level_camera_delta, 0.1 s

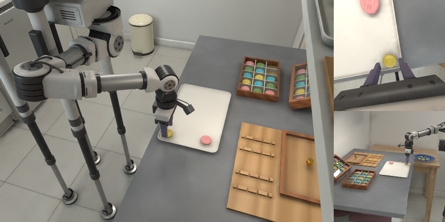R -11 721 659, 0 100 0, -31 0 -95, 49. Base. Camera 758, -1 69 72, 100 2 0

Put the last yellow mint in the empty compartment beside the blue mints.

R500512500500500500500
